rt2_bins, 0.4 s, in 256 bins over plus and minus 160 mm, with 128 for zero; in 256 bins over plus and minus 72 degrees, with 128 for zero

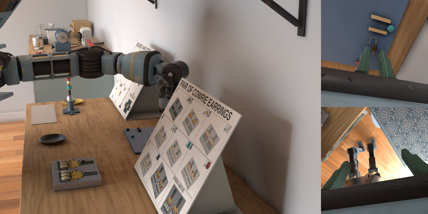R 289 -198 252, 0 0 -100, 0 -100 0, 110. L 656 409 39, 0 0 -100, 88 48 0, 19. Base. Camera 982 -1059 530, -24 94 -26, 97 25 -2

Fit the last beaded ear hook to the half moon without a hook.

0 128 128 128 128 128 128 0 128 127 124 128 128 128 211 128 128 128
